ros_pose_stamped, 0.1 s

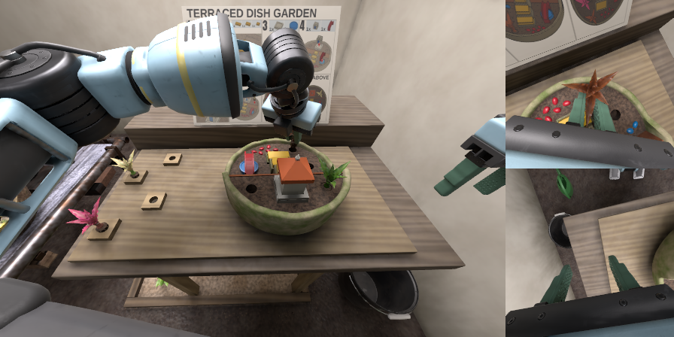R 471 -322 147, 1 -2 -100, -19 98 -2, 62. L 615 -36 117, 41 -21 -89, -45 -89 1, 14. Base. Head 9 46. Camera 238 12 378, 69 11 -72, 16 -99 0
right_pose: {position: {x: 0.4707, y: -0.3222, z: 0.1474}, orientation: {x: -0.094, y: 0.996, z: -0.009, w: 0.002}}
right_gripper: {position: 0.0622}
left_pose: {position: {x: 0.6151, y: -0.0360, z: 0.1173}, orientation: {x: 0.946, y: -0.222, z: 0.229, w: 0.059}}
left_gripper: {position: 0.0141}
base: {forward: 0.0000, left: 0.0000, turn_left: 0.000}
head: {pan: 0.156, tilt: 0.805}

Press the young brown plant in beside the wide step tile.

right_pose: {position: {x: 0.4707, y: -0.3222, z: 0.1475}, orientation: {x: -0.094, y: 0.996, z: -0.009, w: 0.002}}
left_pose: {position: {x: 0.6138, y: -0.0351, z: 0.1164}, orientation: {x: 0.946, y: -0.223, z: 0.229, w: 0.059}}
left_gripper: {position: 0.0071}
base: {forward: -0.0002, left: 0.0001, turn_left: 0.000}
